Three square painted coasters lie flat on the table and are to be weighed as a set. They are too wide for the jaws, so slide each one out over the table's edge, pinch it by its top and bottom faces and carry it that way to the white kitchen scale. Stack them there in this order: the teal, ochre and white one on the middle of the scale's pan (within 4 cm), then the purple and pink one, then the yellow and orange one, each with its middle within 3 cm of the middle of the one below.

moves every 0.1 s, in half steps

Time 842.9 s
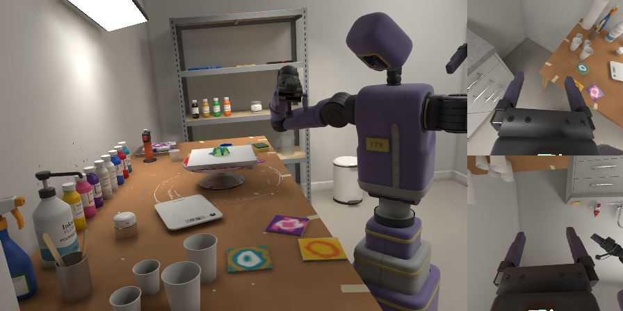C515 R536531488490544411599513495068e539552567 L598509399427548452446502584068e662533415

R502498502 L502498502
R502492502 L502492502
R504480503e490490488 L504478503e496484499
R504464503e487478482 L504462503e496468501
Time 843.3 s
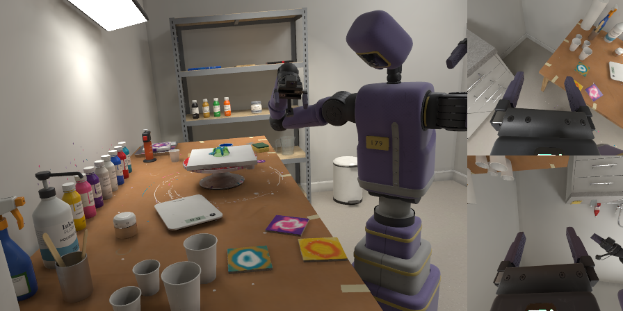C515 R536528489490544411599513495068e538551566 L599505399427548452446502584068e661531415

R504452503e488464484 L504452503e492460501
R502448502e490458486 L502450502e490456500
R500452502e492458489 L500452502e494456501
R502462500e494468489 L500462500e500464502
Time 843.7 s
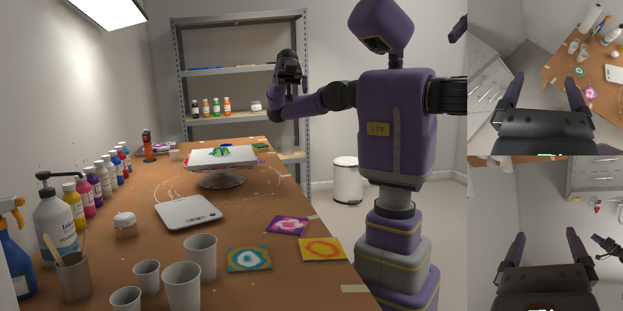C515 R536518489490545411599512495068e536543563 L599495399427549452446502584068e660521415

R502476500e496486485 L502478500e508476503
Re498500490 L502494500
hold
hold
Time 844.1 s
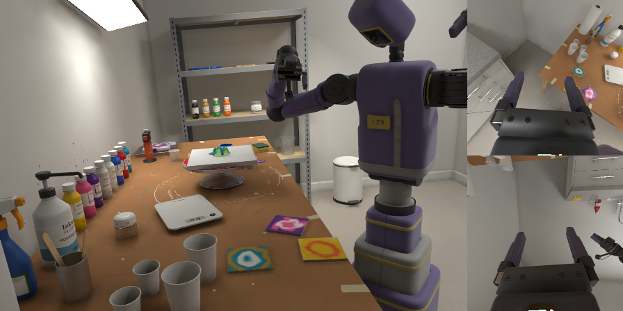C515 R536516488490545411599512495068e536541561 L598493399427549452445502584068e661518416

R502498502
hold
hold
R505496497497496495500
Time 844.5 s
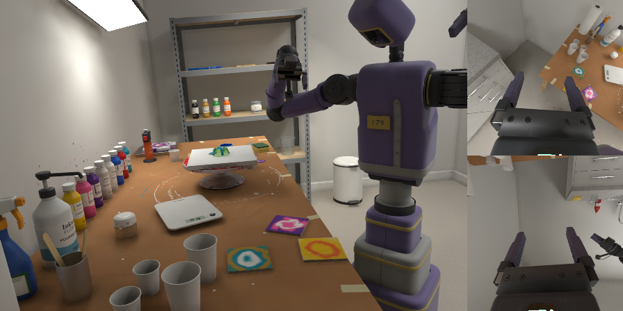C515 R536516488491544411599512495068e535541561 L598493399427549452446502584068e661518416

R510490489492488489500
R517484482483478479500
R520474477476472470500e495520483
R518462473468468459500e492522472
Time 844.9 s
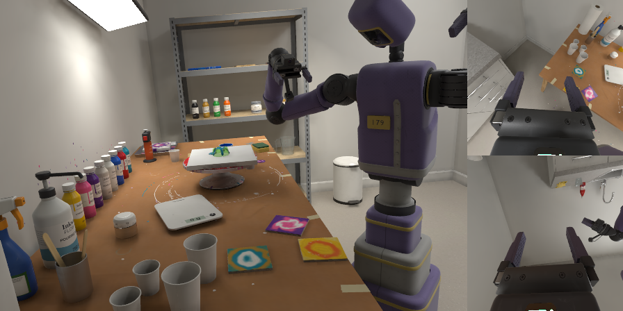C515 R539511483514531406599494513068e535543559 L598493399427549452446502584068e661518416

R511450469459464449500e493526469
R495438467453466440500e491528464
R471430465448472429500e490528458
R441432460446478419500e491528452
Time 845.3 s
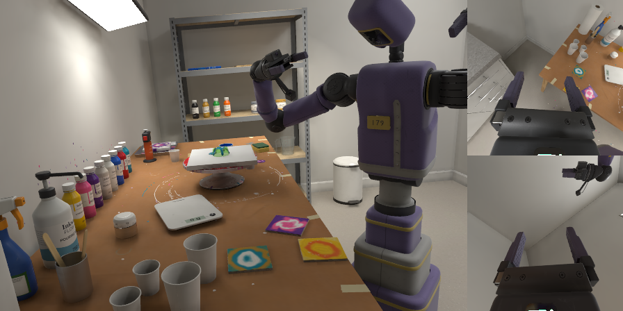C515 R535498475540482410580459544068e533549551 L598493399427549452446502584068e661518416

R409448449449488409500e493528444
R381478433461500401500e493526438
R362520410478510397500e494522432
R360568387496518398500e497516431
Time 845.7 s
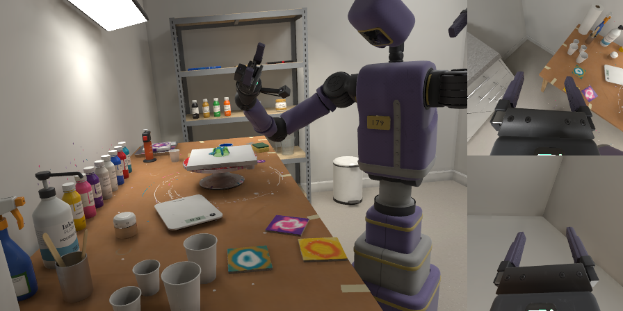C515 R508497458507440420536427558068e531554538 L598493399427549452445502584068e661518416

R372618371517524402500e497510429
R400666363539528409500e499504429
R436698368555528420500e503498432
R471714390569524434500e503492432
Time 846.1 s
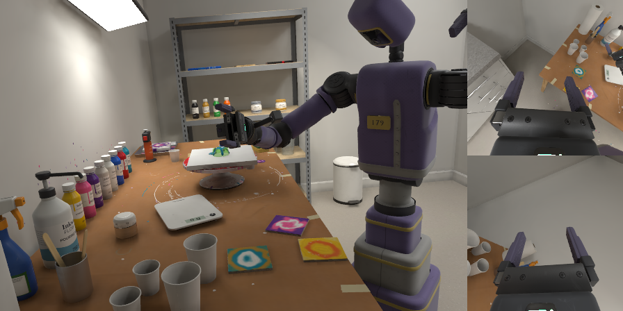C515 R488535428461478411489405528068e531556523 L599493399427549452445502584068e661518416

R498714421575520447500e502486436
R516702452579516458500e503482440
R523678483578514468500
R525648508572510477500
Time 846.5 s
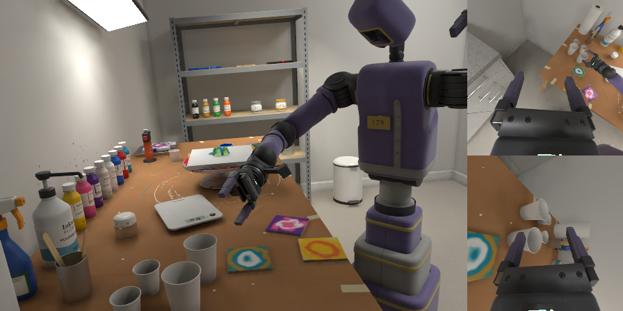C515 R491577419453541422462411477068e533553511 L599493399427549452445502584068e661518416

R521614523563508484500
R517584531552508488500e506480462
R513558530542506492500e505482470
R508536526529504496500e506488477
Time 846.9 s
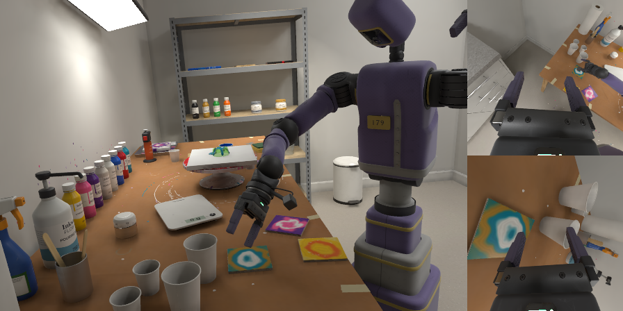C515 R494595424454569444453428449068e533550504 L599493399427549452446502584068e661518416

R503518517514502498500
R503506509506500499500
R503500505
hold
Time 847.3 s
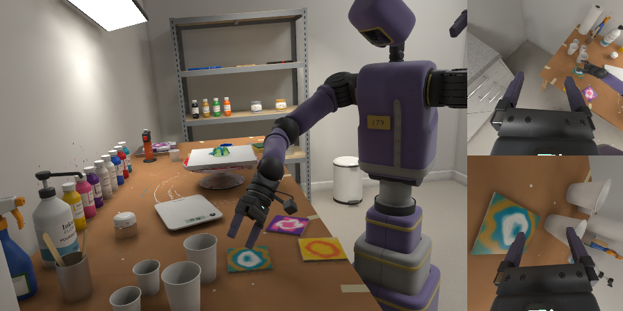C515 R494596425454572448453431445068e534549503 L599493399427549452446502584068e661518416

hold
hold
hold
R503496507
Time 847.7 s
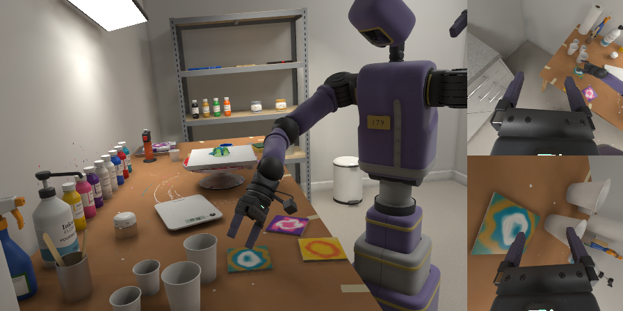C515 R494596426454572448453431446068e534549503 L599493399427549452446502584068e661518416

R505496509
hold
R501498504
hold
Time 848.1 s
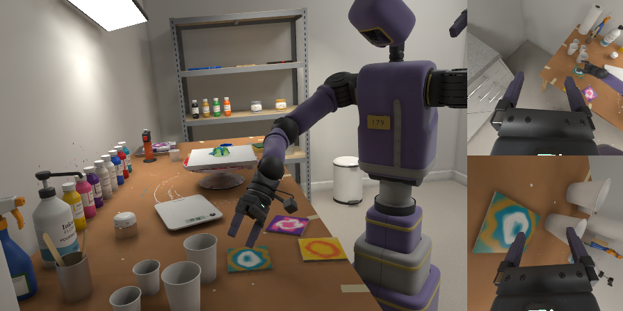C515 R494596426454572448453431446068e533549504 L599493399427549452446502584068e661518416

R501498504500500500460
R503500505500500500460
R503506507500500500460
R503508507498500500460
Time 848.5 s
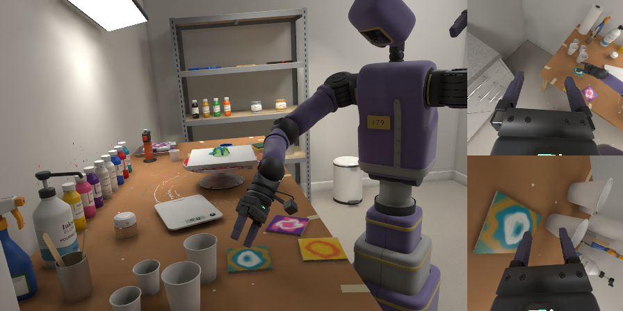C515 R495597426454572448453431446038e533550504 L599493399427549452446502584068e661518416

R501508506498500500460
R501508506500500500469
R503510505
R503510505
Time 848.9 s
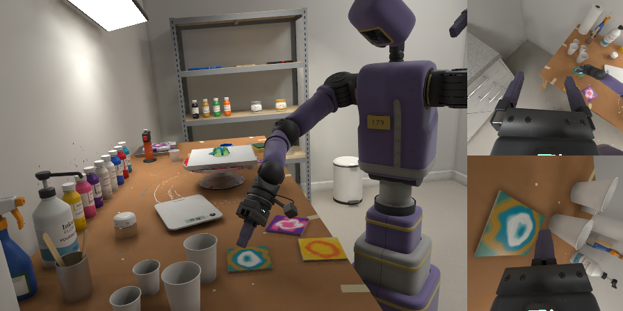C515 R495600427454572448453431446000e534551504 L599493399427549452446502584068e661518416

R503508507
R503508507
R503508507
R503510507
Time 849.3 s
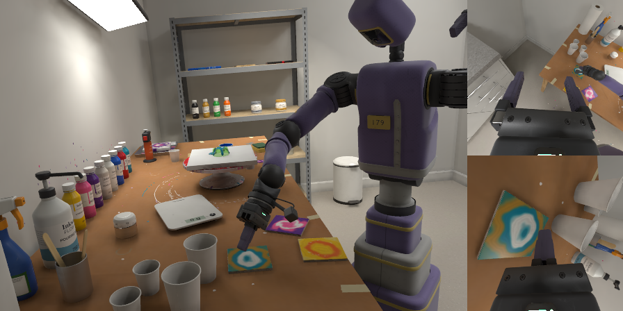C515 R495602427454572448453431446000e535552503 L599493399427549452446502584068e661518416

R501510506
R501508506
R503508507
R503508507
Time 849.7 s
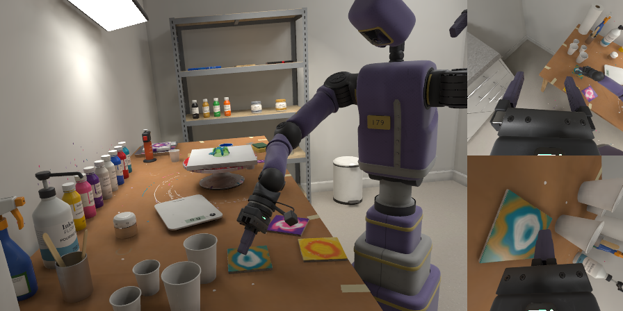C515 R495604428454572448453431446000e535553503 L599493399427549452446502584068e661518416

R503508507
R503508507
R503508505
R503508505
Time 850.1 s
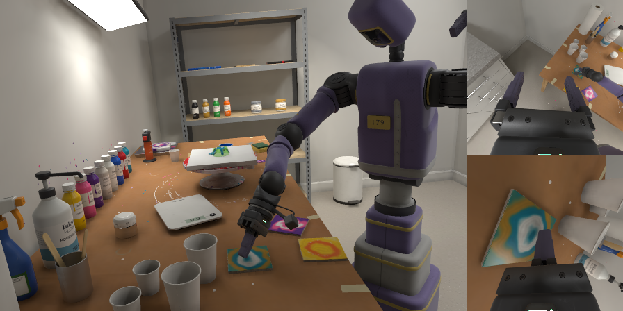C515 R495607428454572448453431446000e536554503 L599493399427549452446502584068e661518416

R503510507
R503510507
R503508507
R503508509
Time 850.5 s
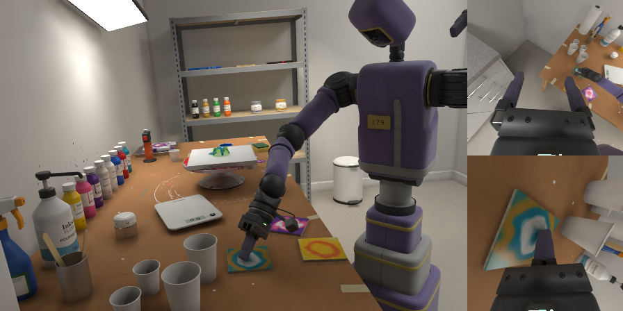C515 R495608428454571447453430446000e537555502 L599493399427548452446502584068e661518416

R501498504500500500500
hold
hold
hold
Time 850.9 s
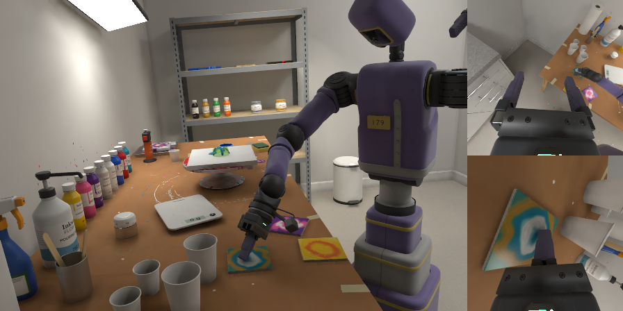C515 R495608428454572447453430446000e537555502 L599493399427549452446502584068e661518416

hold
hold
R503504507500500498500
R503508509500502498500
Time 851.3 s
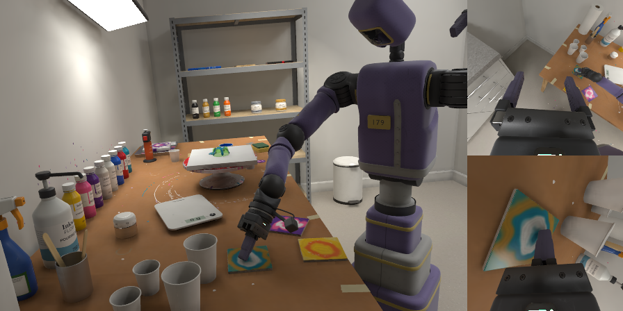C515 R495608428454572447453430446000e537555502 L599493399427548452446502584068e661518416

R499508516502504498500
R493508529502506498500
R484508548500512500500
R476508561500516500500
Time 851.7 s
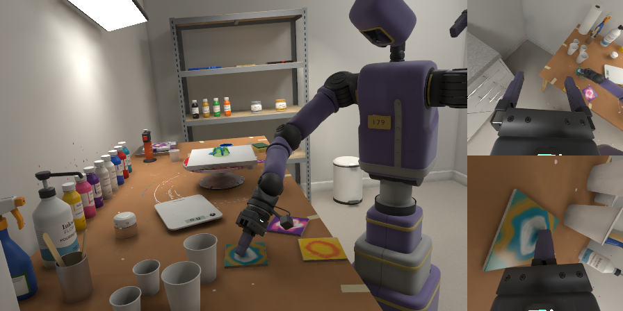C515 R492608435450571450450430450000e535555507 L599493399427549452446502584068e661518416

R473508569500518500500
R472508575500520500500
R474508577500520500500
R480508576500520500500
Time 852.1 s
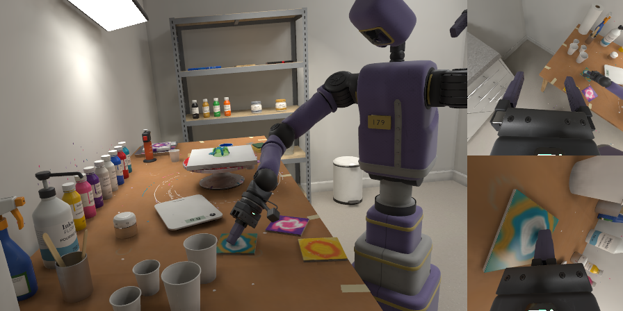C515 R487608450443570456444428458000e532556519 L599493399427549452446502584068e661518416

R496508576502520500500
R512508577502520500500
R520508576500520500500
R525508573500518500500
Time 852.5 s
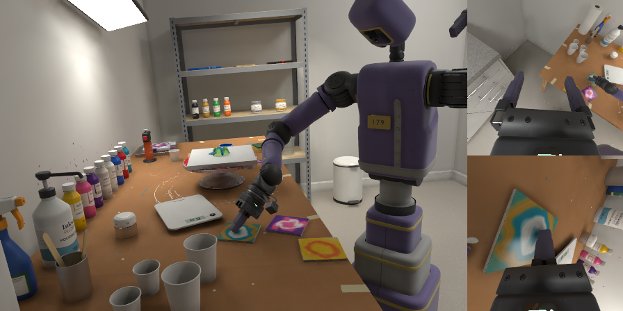C515 R490608466436568465440427467000e532557532 L599493399427548452446502584068e661518416

R527508573500516500500
R527508573500516500500
R527508573500514500500
R525508573500510500500
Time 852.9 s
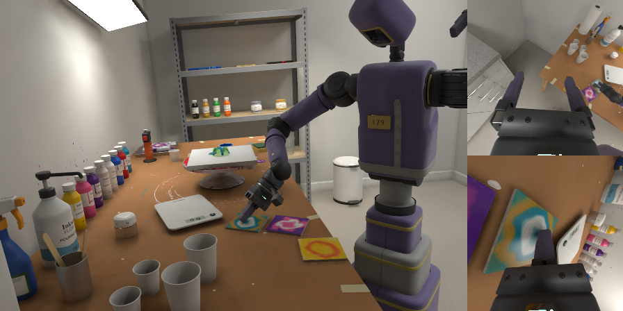C515 R496608481432567471438426474000e534555544 L599493399427549452446502584068e661518416

R527508573500506500500
R527508571500506500500
R527508571500508500500
R527508573500508500500
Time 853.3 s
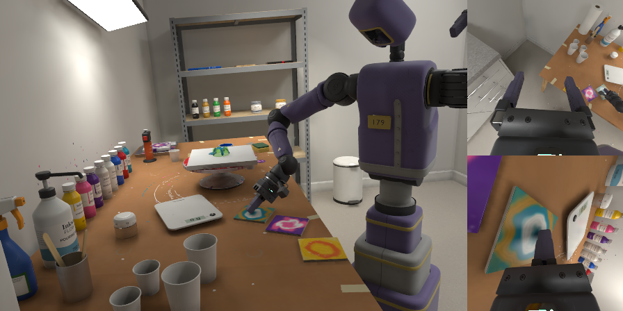C515 R502608496429565474439424478000e535549555 L599493399427548452446502584068e661518416

R529508571500508500500
R532508568500508500500
R539508561500508502500
R547508552500506502500
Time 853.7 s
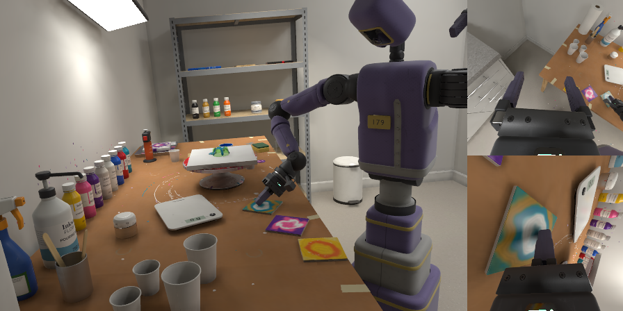C515 R510608509426563477440422482000e537543562 L599493399427549452446502584068e661518416

R556508533500502502500
R564508516500498502500
R568508503500496500500e509526495
R570508493500496500500
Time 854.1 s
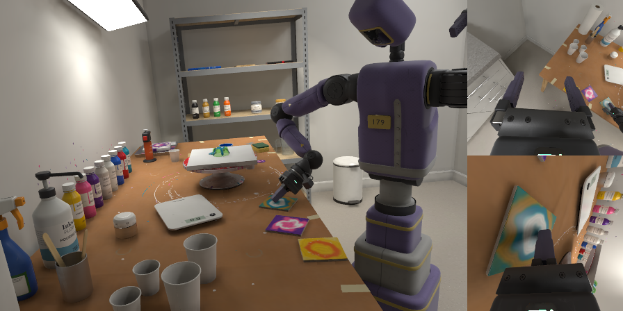C515 R524608511424560475443420481000e539545563 L599493399427549452446502584068e661518416

R570508483
R568508476500500500500
R567508476
R562508477500498498500
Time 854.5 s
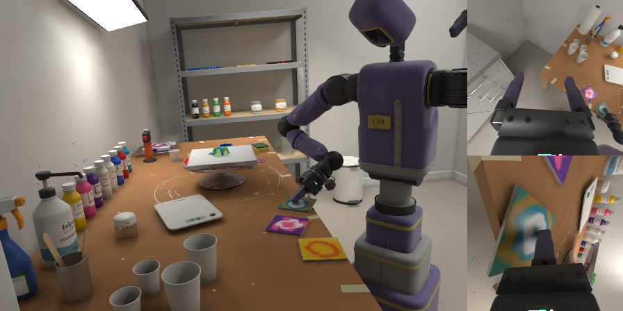C515 R538608506423559475444419481000e545557561 L599493399427549452446502584068e661518416

R547508483498498498500
R530506491
R517502497500498498500
R510494500
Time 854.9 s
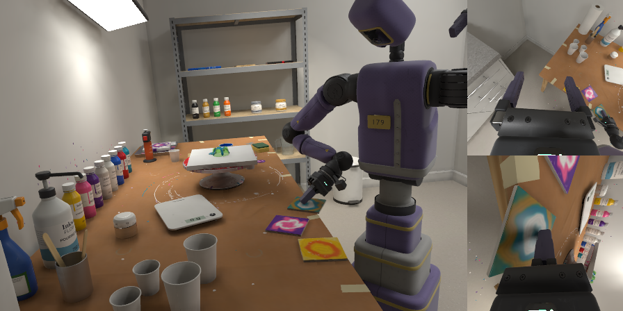C515 R544608504423559474444419481000e548562559 L598493399427549452446502584068e661518416

R513486506497494504500
R520480513494490509510
R531484521494488515507
R542490527491486521518
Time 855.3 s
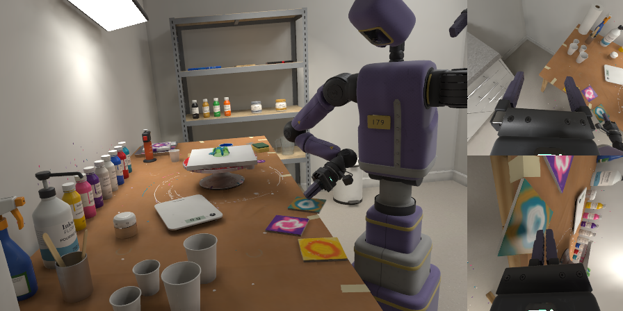C515 R549605507421551466453414480006e550562561 L599493399427548452446502584068e661518416

R552492532488482522500
R554490533488482522519
R545492525491486517500e535502522
R530494517494492511500e531500521
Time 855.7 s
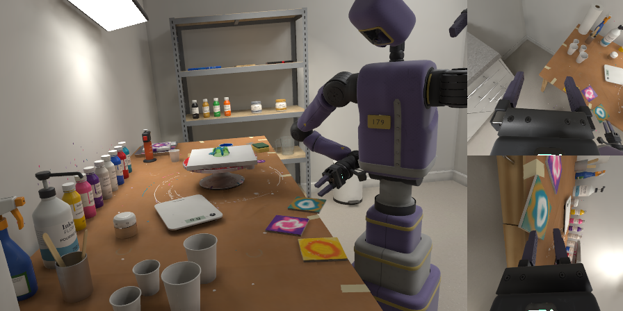C515 R560603513419536453469407482026e557563566 L599493399427549452446502584068e661518416

R515496510497496506500e516498513
hold
R500500502
hold
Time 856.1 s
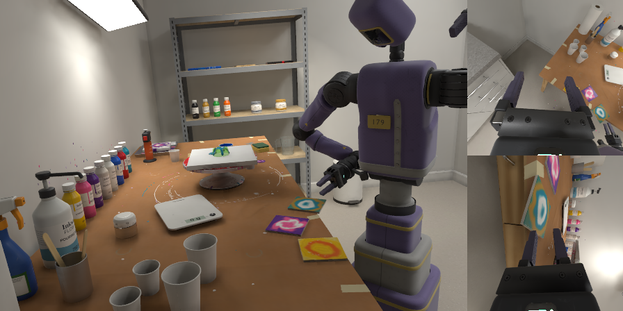C515 R561603514419534452470406483026e559562568 L599493399427549452446502584068e661518416

hold
hold
R500500500
R500502500
